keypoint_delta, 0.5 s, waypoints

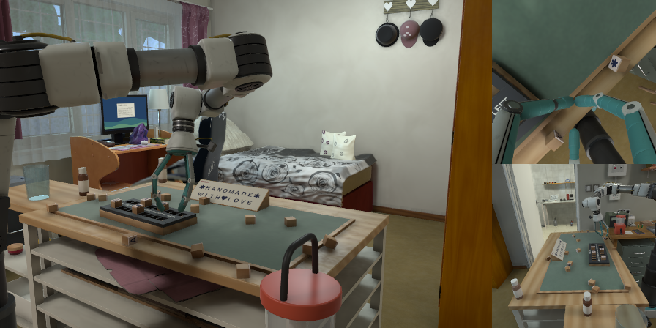R -180 302 1057, -4 96 -28, -30 -28 -91, 26, tips 0 -7 200, 6 4 200, -38 22 199. Base. Camera 398, 0 17 99, 100 0 0

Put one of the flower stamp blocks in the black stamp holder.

R574538431558472432538469454t500500500i500500500m499500500 B500500500
